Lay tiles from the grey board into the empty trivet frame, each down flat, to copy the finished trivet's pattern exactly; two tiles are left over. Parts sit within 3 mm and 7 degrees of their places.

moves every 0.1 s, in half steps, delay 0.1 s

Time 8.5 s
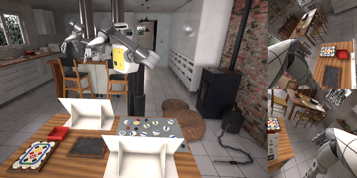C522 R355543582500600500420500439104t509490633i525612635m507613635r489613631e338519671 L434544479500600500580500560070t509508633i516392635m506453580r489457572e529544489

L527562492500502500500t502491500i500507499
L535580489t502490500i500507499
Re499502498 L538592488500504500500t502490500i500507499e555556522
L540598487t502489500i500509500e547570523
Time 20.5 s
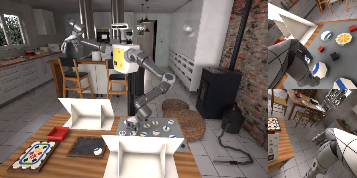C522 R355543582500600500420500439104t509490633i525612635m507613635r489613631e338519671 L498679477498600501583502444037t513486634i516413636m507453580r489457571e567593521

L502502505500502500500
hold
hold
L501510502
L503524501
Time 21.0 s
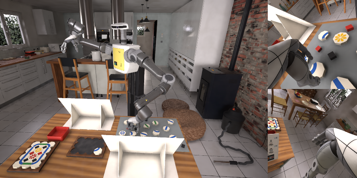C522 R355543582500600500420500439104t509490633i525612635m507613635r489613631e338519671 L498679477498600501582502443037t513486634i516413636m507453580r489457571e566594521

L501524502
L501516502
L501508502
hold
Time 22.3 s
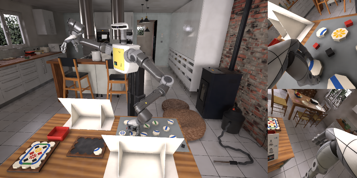C522 R355543582500600500420500439104t509490633i525612635m507613635r489613631e338519671 L499684477498600501582502443032t513484634i516419636m507453579r489457571e565597522

L501496502t501490499i501509499m500500497r500500497
L501482502t501490499m500500497r500500497
L496464500500498500500t500490499m500500497r500500497
L473456494499490498500t500490499m500500497r500500497
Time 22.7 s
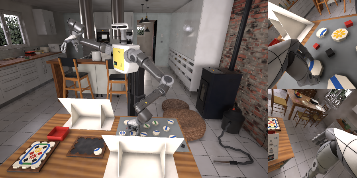C522 R355543582500600500420500439104t509490633i525612635m507613635r489613631e338519671 L498682477498600501582502443031t513483634i517419636m507453574r489457566e566595521

L445456485499482498500t500490499m500500497r500499497
L422466475499476498500
L408482470499472498500t501490499m500500497r500499497
L401492469497470499500
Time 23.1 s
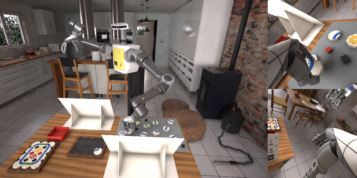C522 R355543582500600500420500439104t509490633i525612635m507613635r489613631e338519671 L486675472500600501589500455031t513483634i517419636m507453571r489456563e561595517

L401494469497470499500
L402494471497470497500t501491499m500499498r500498499
L402496471497470497500
L405500472497470499500
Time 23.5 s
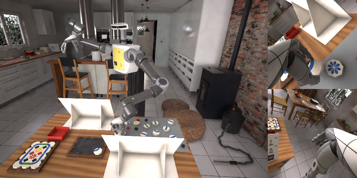C522 R355543582500600500420500439104t509490633i525612635m507613635r489613631e338519671 L465674465503600500597497476031t513483634i517419636m507452568r489454561e548601511

L410502474497472499500
L422506477497476499500
L437510480496480500500
L456516489496486500500
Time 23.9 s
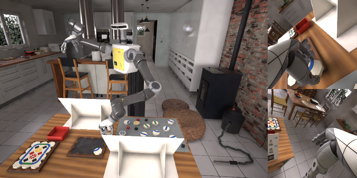C522 R355543582500600500420500439104t509490633i525612635m507613635r489613631e338519671 L446676459504600501600496495031t513483634i517419636m507452568r489453560e535607509

L474516496497492499500
L490510498
hold
hold
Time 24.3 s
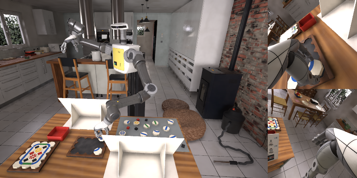C522 R355543582500600500420500439104t509490633i525612635m507613635r489613631e338519671 L441679458505600500600495500031t513483634i517419636m507452568r489453560e531609509

L502498504
L502498504498500501500
L499500503498498501500
L498502501498498501500
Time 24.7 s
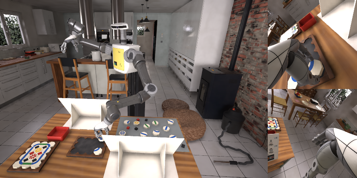C522 R355543582500600500420500439104t509490633i525612635m507613635r489613631e338519671 L441679458504600499600496501031t513483634i517419636m507452568r489453560e531610509

L499502503
L501504502498500501500
L502510504
L502514504
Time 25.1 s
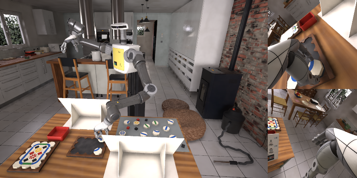C522 R355543582500600500420500439104t509490633i525612635m507613635r489613631e338519671 L441681457504600498600496501031t513483634i517419636m507452568r489453560e531610510

L499512503
L499508503
hold
hold
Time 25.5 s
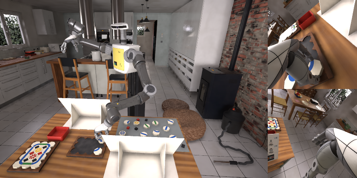C522 R355543582500600500420500439104t509490633i525612635m507613635r489613631e338519671 L441683457504600498600496501031t513483634i517419636m507452568r489453560e530611510

hold
Lt501493499i500507499
Lt501498500i500502500
Lt500501500i500499500
hold
Lt500501500i500499500
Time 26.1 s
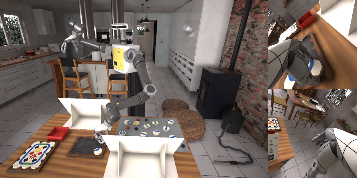C522 R355543582500600500420500439104t509490633i525612635m507613635r489613631e338519671 L441683457504600498600496501033t513484634i517418636m507452568r489453560e530611510

Lt500501500
Lt499503500i500497500
Lt499503500i500496500
Lt500502500i500495500m500501504r500501503
Lt500499500i500498500m500502507r500501506
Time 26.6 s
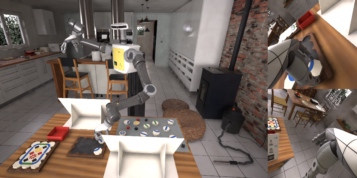C522 R355543582500600500420500439104t509490633i525612635m507613635r489613631e338519671 L441683457504600498600496501038t512487634i517414636m507452568r489453561e530611510

Lm500502508r500501506
L502496504m500500507r500501506
L503490503m500499505r500502505
L503476503m500499503
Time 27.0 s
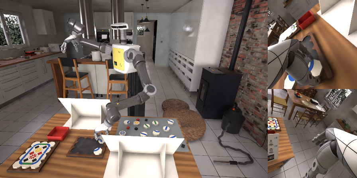C522 R355543582500600500420500439104t509490633i525612635m507613635r489613631e338519671 L441683457504600498600496501036t513486634i516413636m507454577r489455569e531611510

L503464503
L522462506m500500501r500500501
L549466507501502502500
L578478509501504502500
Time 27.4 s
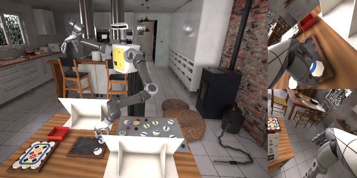C522 R355543582500600500420500439104t509490633i525612635m507613635r489613631e338519671 L445677458504600498600496501037t513486634i516413636m507453580r489456571e537607510

L600486509501506502500
L609494509503506501500
L610496511503506501500
L608498512500506500500
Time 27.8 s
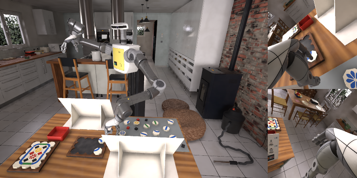C522 R355543582500600500420500439104t509490633i525612635m507613635r489613631e338519671 L466674459502600499600498497037t513486634i516413636m507453580r489456571e554600514

L608498512500508500500
L610498511503508501500
L610498511503506501500
L609500509502506499500
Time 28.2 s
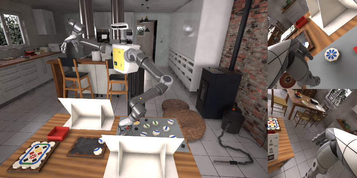C522 R355543582500600500420500439104t509490633i525612635m507613635r489613631e338519671 L489674461501600499600499492037t513486634i516413636m507453580r489456571e567593521

L609500509502506499500
L610498511502506499500
L610498511501506502500
L610498511501506502500
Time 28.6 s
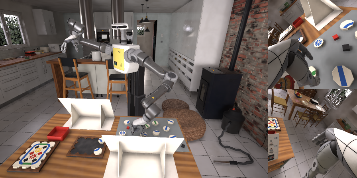C522 R355543582500600500420500439104t509490633i525612635m507613635r489613631e338519671 L512674462501600499599499488037t513486634i516413636m507453580r489456571e576589528

L610500511502506499500e521486519
L607500510502506499500e516486512
L607498510502506499500
L607498510502506499500
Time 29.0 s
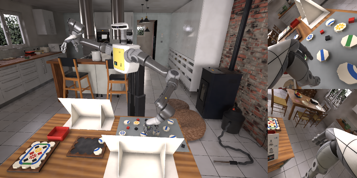C522 R355543582500600500420500439104t509490633i525612635m507613635r489613631e338520671 L536674464499600499599501483037t513486634i516413636m507453580r489456571e580586533

L610500511502506499500
L607502510500506500500
L601504511500506500500
L587508510502506499500
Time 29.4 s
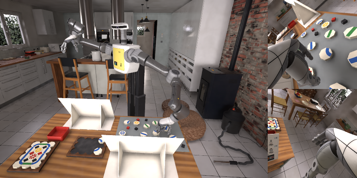C522 R355543582500600500420500439104t509490633i525612635m507613635r489613631e338520671 L559674465498600499598502479037t513486634i516413636m507453580r489456571e581587534

L571512508
L550516504501502497500
L530518504501502497500
L512512503
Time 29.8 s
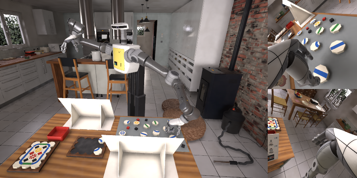C522 R355543582500600500420500439104t509490633i525612635m507613635r489613631e338520671 L572678466498600500597502476037t513486634i516413636m507453580r489456571e577590530

hold
hold
L500498504
L502500504
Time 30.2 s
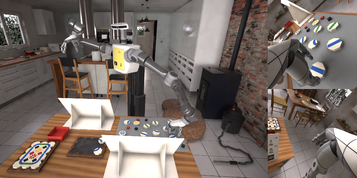C522 R355543582500600500420500439104t509490633i525612635m507613635r489613631e338520671 L573679466498600501597502476037t513486634i516413636m507453580r489456571e577590530

L501512502
L501524502
L501524502
L501516502
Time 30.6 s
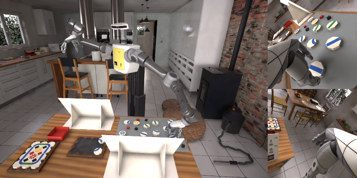C522 R355543582500600500420500439104t509490633i525612635m507613635r489613631e338520671 L574683466498600501597502476037t513486634i516413636m507453580r489456571e573593528

L499508503
hold
hold
hold
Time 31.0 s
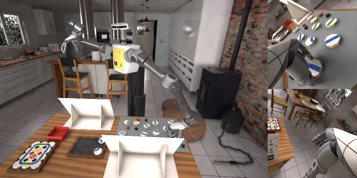C522 R355543582500600500420500439104t509490633i525612635m507613635r489613631e338520671 L574685466498600501597502476037t513486634i516413636m507453580r489456571e572594527

Li500501500
Lt501497500i500505500
Lt501493500i500508500
Lt502491500i500505499
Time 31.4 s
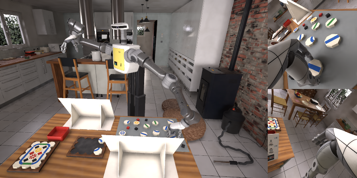C522 R355543582500600500420500439104t509490633i525612635m507613635r489613631e338520671 L574685466499600501597502476032t513483634i516417636m507453580r489456571e572594527

Lt500501500
Lt499498499i500507499m500500499r500500499
Lt500494499i501511499m500500496r500500497
Lt500492499i501509499
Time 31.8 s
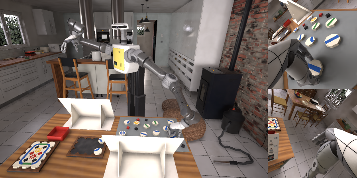C522 R355543582500600500420500439104t509490633i525612635m507613635r489613631e338520671 L574685466499600501597502476031t513484634i516420635m507453578r489456570e572594527

L500494504t501490499i501508499m500500497r500500497
L500480504t501490499m500500497r500500497
L495464502t500490499m500500497r500500497e525472511
L468454501498502501500t500490499i500509499m500500497r500500497
